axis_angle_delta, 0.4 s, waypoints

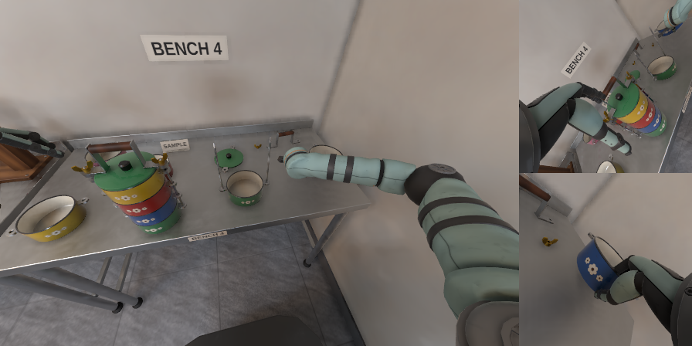R 577 -339 65, 17 -30 -94, 44 -83 34, 1, tips 12 31 105, 18 44 105, 3 46 105. L 409 289 322, 16 -8 -98, -89 42 -18, 81, tips 13 10 103, 18 -89 104, 3 -90 105. Base. Camera 159 -18 525, 68 -17 -71, -21 -98 3

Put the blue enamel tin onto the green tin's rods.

right position: -0.7 2.7 15.1; rotation: -0.09 -0.04 0.99 9.9; gripper: 0.0; thumb: 0.3 1.3 -0.5; index: -0.1 -0.5 -0.3; middle: 0.0 -0.4 -0.2
left position: 0.0 0.0 0.0; rotation: 0.10 -1.00 0.00 0.1
base: 0.0 0.0 0.0
